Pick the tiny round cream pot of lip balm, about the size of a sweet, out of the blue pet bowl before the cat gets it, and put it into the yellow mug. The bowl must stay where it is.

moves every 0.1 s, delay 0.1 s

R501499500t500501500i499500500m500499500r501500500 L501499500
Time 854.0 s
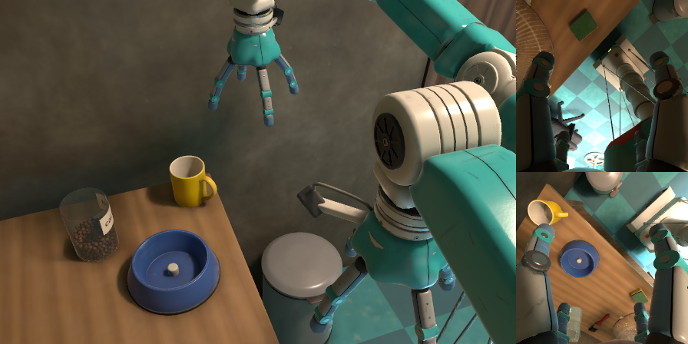C542 R496615433500600501533500406126t500427623i572500623m500572623r428500623e550578478 L530607326500600500468500595126t500573623i573500623m500427623r427500623e555567260

R498501498t500509500i491500500m500491500r509500500
R493506496t500512500i488500500m500488500r512500500
R484514492t500511500i489500500m500489500r511500500e481519494
R476521486t500508499i490500499m500490499r510500499e472525488
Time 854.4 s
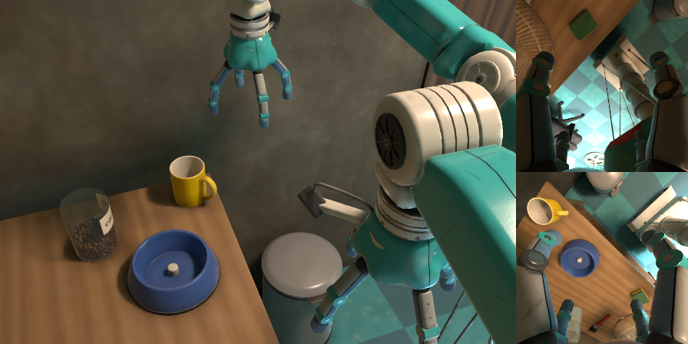C542 R494617432500600500533500406112t500437624i562500624m500562624r438500624e548581478 L530607326500600500468500595126t500573623i573500623m500427623r427500623e555567260

R471527482t500506500i489500500m500489500r510500500e469526484
R469531482t500505500i489500500m500489500r511500500e471523482
R469532483t500505500i488500500m500488500r512500500e474523481
R470534482501499501500t500507500i489500500m500489500r511500500
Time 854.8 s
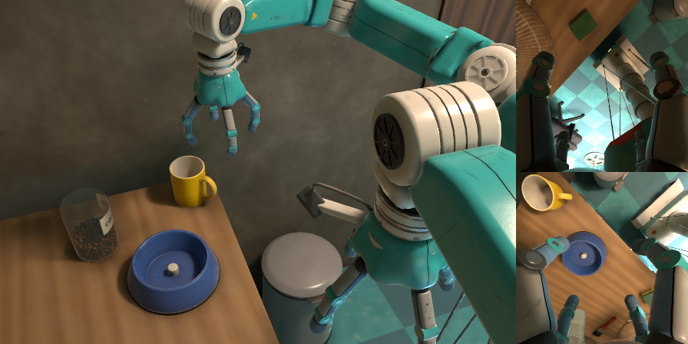C542 R481630425500600500533500406092t500445623i550500623m500550623r449500623e536591471 L530607326500600500468500595126t500573623i573500623m500427623r427500623e555567260

R471535483t500508500i489500500m500489500r511500500
R473537484t500508500i488500500m500488500r512500500
R475538486t500508500i488500500m500489500r512500500
R477539487t500509500i494500500m500494500r506500500
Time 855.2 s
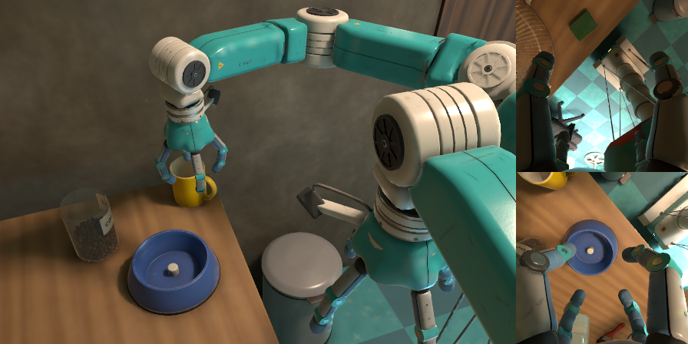C542 R468646417501600501534500406069t500454623i537500624m500537624r463500624e525602461 L530607326500600500468500595126t500573623i573500623m500427623r427500623e555567260

R479541488t500512500i495500500m500495500r505500500
R481543490t500506500m500498500
R485543492t500509498i483500495m500483495r517500495
R489544494t500504500i499500500m500499500r501500500
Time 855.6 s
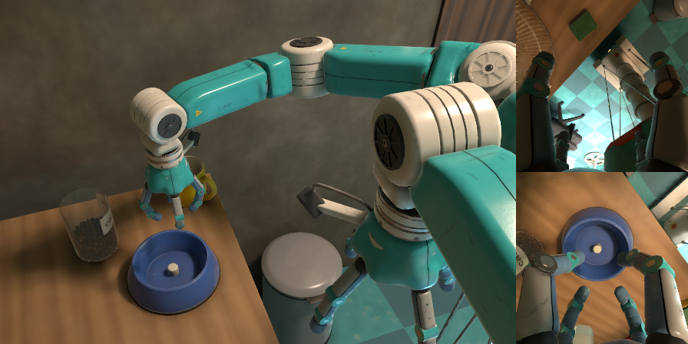C542 R458665412501600500533500406053t500465623i531500623m500531623r469500623e520612452 L530607326500600500468500595126t500573623i573500623m500427623r427500623e555567260

R493539496501500501500t500509498i491500497m500490497r510500497
R496533497t500501501i507500502m500507502r493500502
R498523499i506500501
R500514500
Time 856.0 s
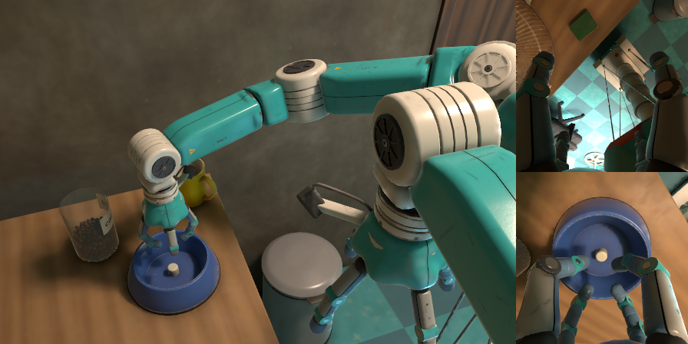C542 R455682410500600501533501406041t500471623i525500622m500526622r475500622e518620444 L530607326501600500468500595126t500573623i573500623m500427623r427500623e555567260

R501506500
R501501501
hold
R501499500
hold
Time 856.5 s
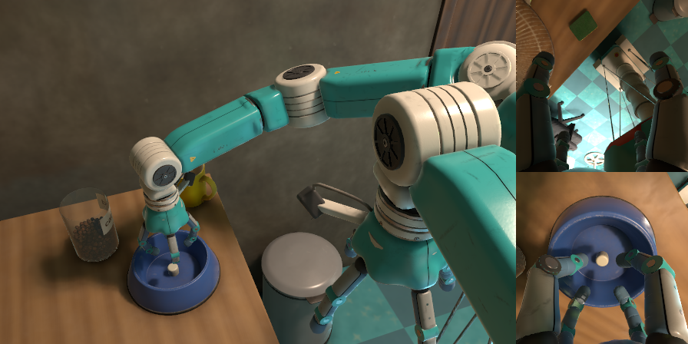C542 R455685410500600501533501406047t500470623i530500623m500530623r470500623e518622443 L530607326501600500468500595126t500573623i573500623m500427623r427500623e555567260

hold
R501498500
R501497500
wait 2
R501499500t500501500m500499500r501500500
R500505498t500506500i495500500m500494500r506500500
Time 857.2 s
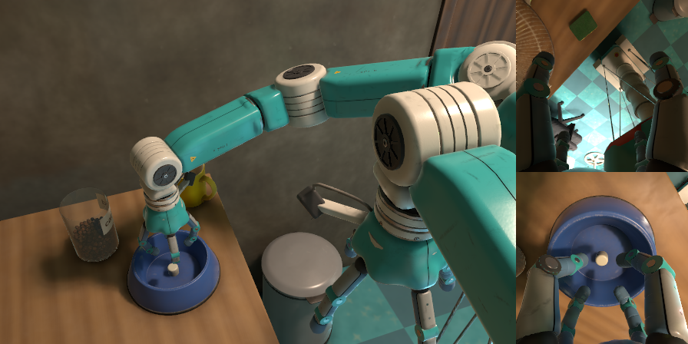C542 R455685410500600501533501406047t500470623i530500623m500530623r470500623e518621443 L530607326501600500468500595126t500573623i573500623m500427623r427500623e555567260

R499513496
R499521496t500505500m500494500r506500500
R499525498t500501500m500499500r501500500
R500523499t500505498i494500498m500493497r507500497
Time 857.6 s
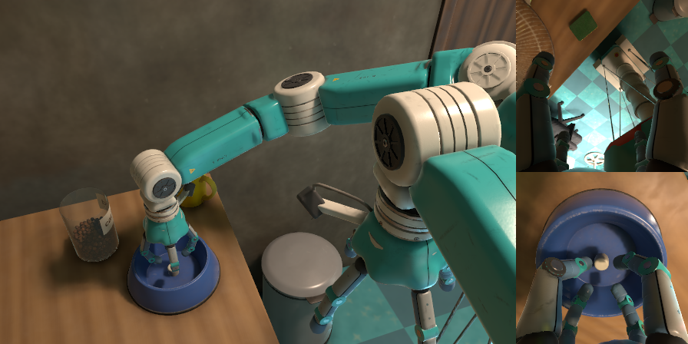C542 R454692409500600501533501406035t500476623i526500623m500525623r475500623e518624440 L530607326501600500468500595126t500573623i573500623m500427623r427500623e555567260

R501518500t500501500i497500500m500499500r501500500
R501511501
R501506501
hold
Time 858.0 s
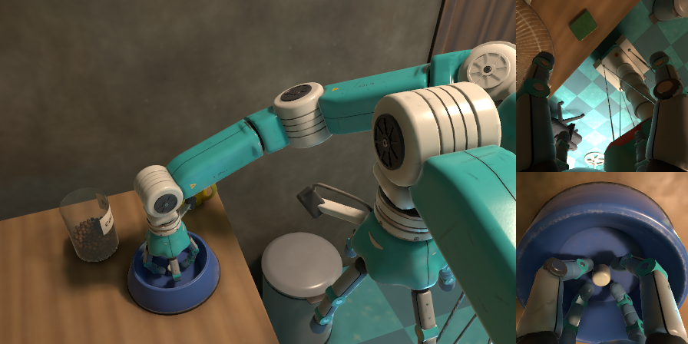C542 R454700409500600500533500406032t500477623i523500623m500523623r477500623e518628437 L530607326501600500468500595126t500573623i573500623m500427623r427500623e555567260

hold
R500498500t500505500i496500500m500495500r505500500
hold
Rt500506500i495500500m500494500r506500500
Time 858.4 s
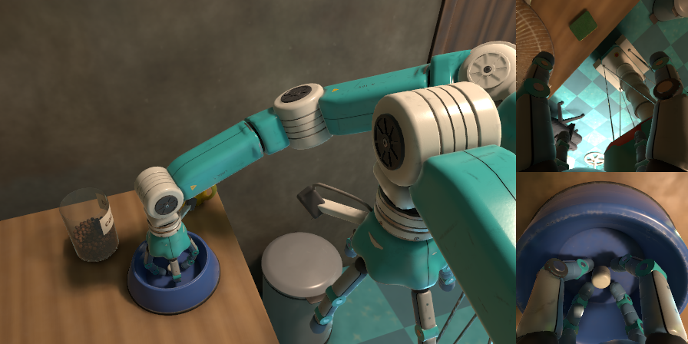C542 R454700409500600501533500406029t500479623i522500623m500522624r479500624e518628437 L530607326501600500468500595126t500573623i573500623m500427623r427500623e555567260

Rt500506500i495500500m500494500r506500500
Rt500505500i495500500m500494500r506500500
Ri495500500m500494500r506500500
Rt500500499i497500500m500499499r501500499
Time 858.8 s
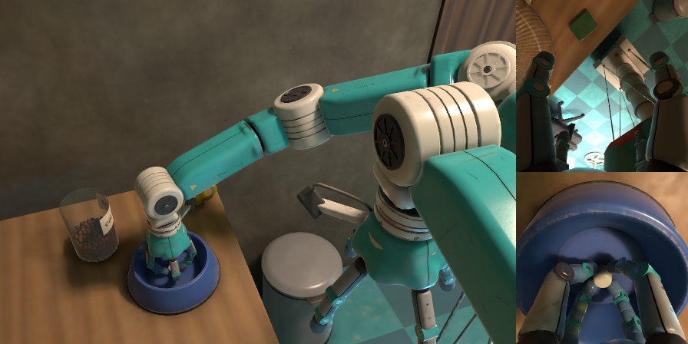C542 R454700409500600500533500406019t500484624i517500623m500517624r484500624e518628437 L530607326501600500468500595126t500573623i573500623m500427623r427500623e555567260

Rt500507496i493500496m500490495r509500495
Rt500512494i486500492m500483491r517500491
Rt500516492i481500488m500478487r522500487
Rr521500488
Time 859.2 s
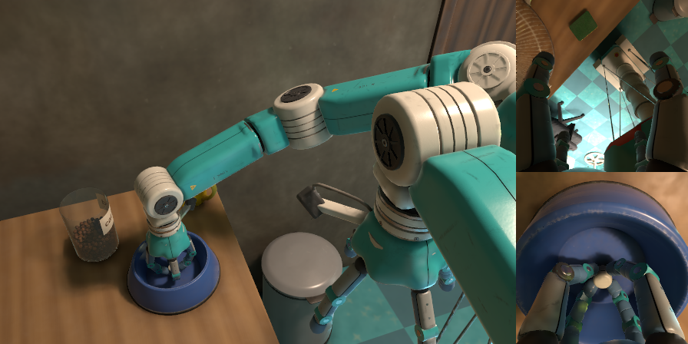C542 R454700409500600500533500406017t500486623i515500623m500516624r485500623e518628437 L530607326501600500468500595126t500573623i573500623m500427623r427500623e555567260

Rt500514493i482500490
hold
hold
R501492500
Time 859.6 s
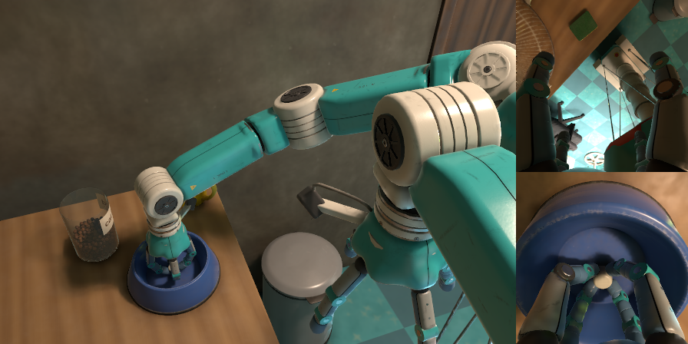C542 R454700409500600501533500406016t500486623i515500622m500516623r485500623e518628437 L530607326501600500468500595126t500573623i573500623m500427623r427500623e555567260

R501484500
R500473501
R500462503
R501454509
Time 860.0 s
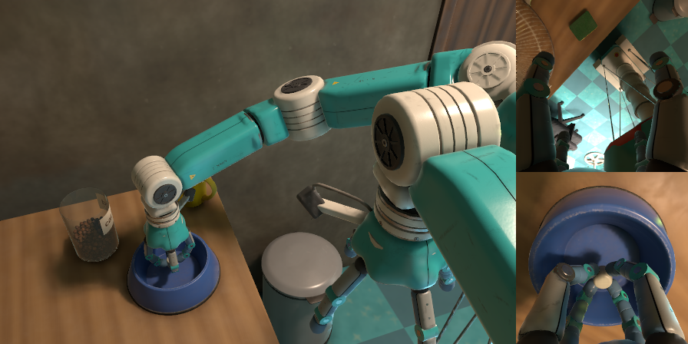C542 R454692409500600501533501406016t500486623i515500622m500516623r485500623e518625439 L530607326501600500468500595126t500573623i573500623m500427623r427500623e555567260

R502452518
R502456529
R502463539
R503472546
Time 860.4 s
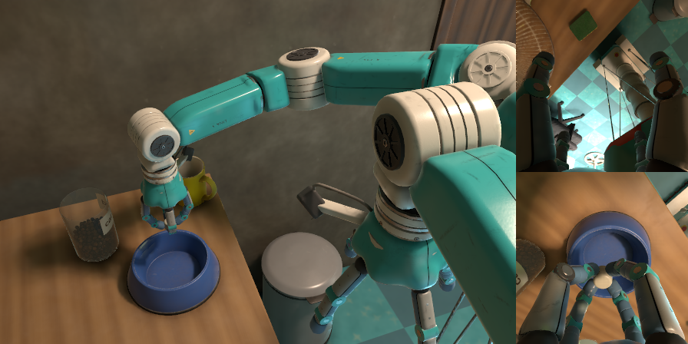C542 R454673419499600501533501406016t500486623i515500622m500516623r485500623e519616448 L530607326501600500468500595126t500573623i573500623m500427623r427500623e555567260

R504480550
R504487553
R503492554500500499500
R503497554
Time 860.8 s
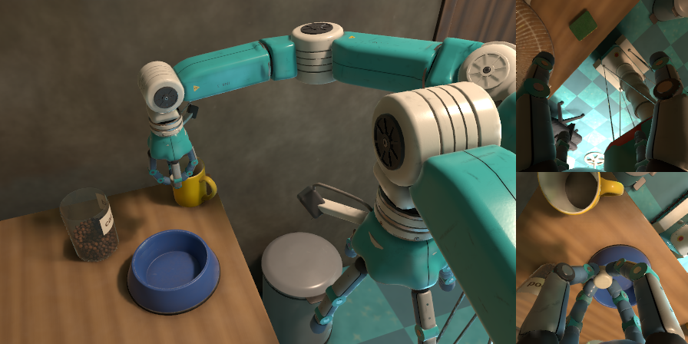C542 R456665441500600501534501406016t500486623i515500622m500516623r485500623e525609459 L530607326501600500468500595126t500573623i573500623m500427623r427500623e555567260

R503501551
R504506545
R503508535
R502509522
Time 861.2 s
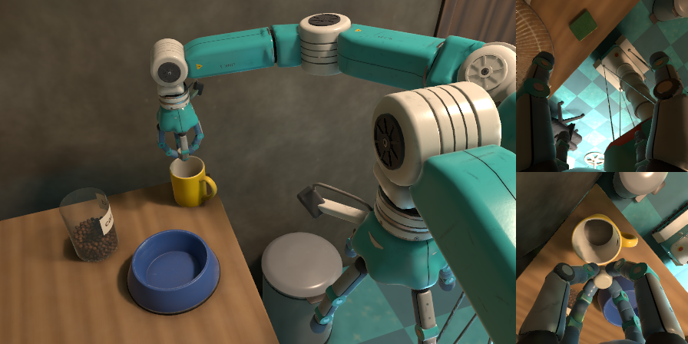C542 R456667461500600500534500406016t500486623i515500622m500516623r485500623e528607463 L530607326500600500468500595126t500573623i573500623m500427623r427500623e555567260

R501509510
R501505504
hold
hold
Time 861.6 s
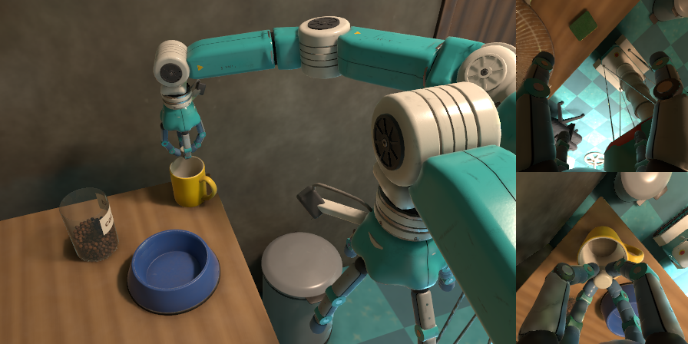C542 R456670466500600500534500406016t500486623i515500622m500516623r485500623e528608463 L530607326501600500468500595126t500573623i573500623m500427623r427500623e555567260

hold
R500504499
R500510497
R500516497
R501518499
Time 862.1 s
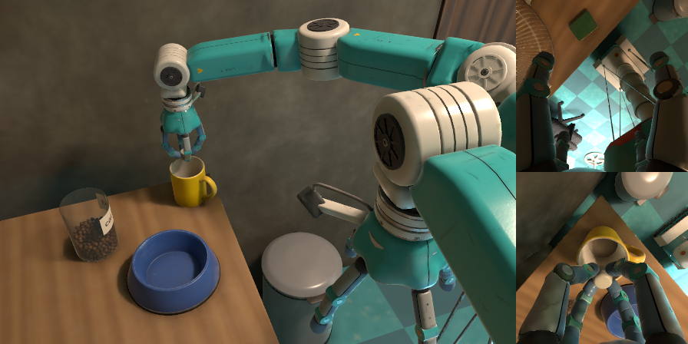C542 R456673465500600501534500406016t500486623i515500622m500516623r485500623e528609463 L530607326500600500468500595126t500573623i573500623m500427623r427500623e555567260

R501516500
R501512500
R501508500
R501504500
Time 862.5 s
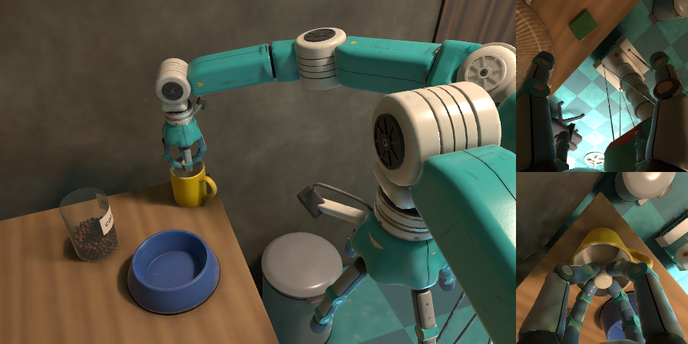C542 R456680465500600500534500406016t500486623i515500622m500516623r485500623e527613461 L530607326501600500468500595126t500573623i573500623m500427623r427500623e555567260

R501501500
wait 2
Rt500510495i487501493m500483491r515501492
Rt500504498i495500498m500494497r505500497
Rt500499500i501500500m500501500r499500500
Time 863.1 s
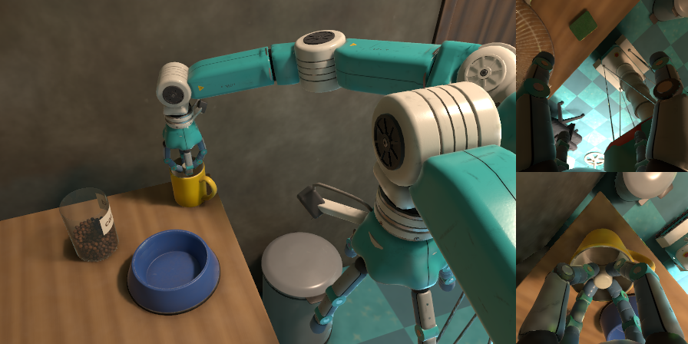C542 R456682465500600501533500406016t500486623i515500622m500516623r485500623e527614460 L530607326501600500468500595126t500573623i573500623m500427623r427500623e555567260

Rt500498500i502500500m500502500r498500500
Rt500497500i503500500m500503500r497500500
Rt500496500i504500500m500504500r496500500
hold
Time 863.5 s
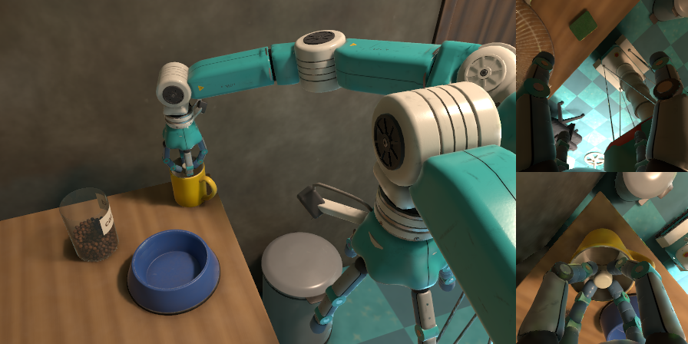C542 R456682465500600500533500406022t500484623i518500623m500518624r483500623e527614460 L530607326501600500468500595126t500573623i573500623m500427623r427500623e555567260

Rt500497500i501500500m500502500
hold
Ri500500501m500500499
R500498500
